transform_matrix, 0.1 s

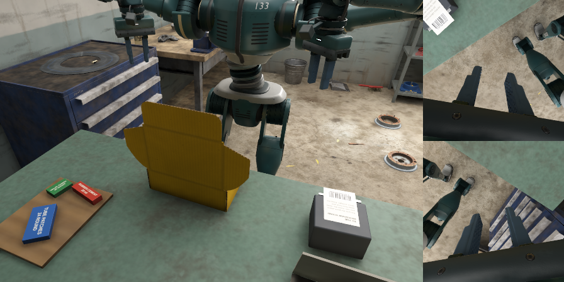R 329 -269 312, 0 -1 -100, 70 -72 0, 36. L 326 269 313, 0 0 -100, -70 -71 0, 35. Base. Camera 1086 275 592, -78 -31 -55, -37 93 0
right matrix: 0.717 0.697 0.000 0.329 0.697 -0.717 -0.007 -0.269 -0.005 0.004 -1.000 0.312; gripper: 0.036
left matrix: 0.710 -0.704 0.003 0.326 -0.704 -0.710 0.002 0.269 0.001 -0.003 -1.000 0.313; gripper: 0.035
base: 0.000 0.000 0.000

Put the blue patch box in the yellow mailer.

right matrix: 0.718 0.697 -0.001 0.329 0.697 -0.718 -0.007 -0.269 -0.005 0.004 -1.000 0.312
left matrix: 0.710 -0.704 0.003 0.326 -0.704 -0.710 0.001 0.269 0.001 -0.003 -1.000 0.312
base: 0.000 -0.003 0.010
